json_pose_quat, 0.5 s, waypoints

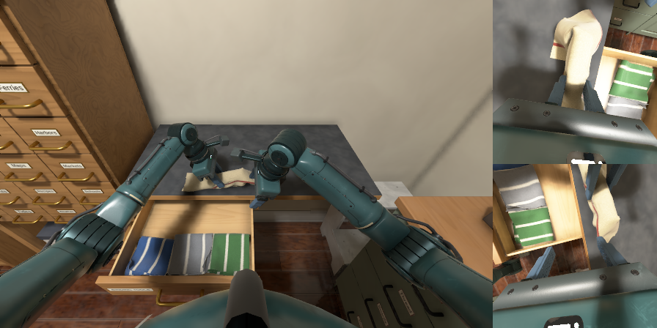R 483 -21 946, 27 28 -92, 96 0 28, 80. L 577 85 890, 8 -40 -91, -100 0 -8, 32. Base. Head 0 42. Camera 113 0 1379, 74 0 -67, 0 -100 0
{"right": {"position": [0.483, -0.021, 0.946], "rotation": [0.000, 0.678, 0.707, 0.201], "gripper": 0.080}, "left": {"position": [0.577, 0.085, 0.890], "rotation": [0.116, 0.684, -0.698, 0.174], "gripper": 0.032}, "base": [0.000, 0.000, 0.000], "head": [0.001, 0.735]}

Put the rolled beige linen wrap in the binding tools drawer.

{"right": {"position": [0.531, -0.026, 0.952], "rotation": [-0.069, 0.679, 0.706, 0.190]}, "left": {"position": [0.586, 0.088, 0.882], "rotation": [0.120, 0.685, -0.698, 0.171], "gripper": 0.030}}
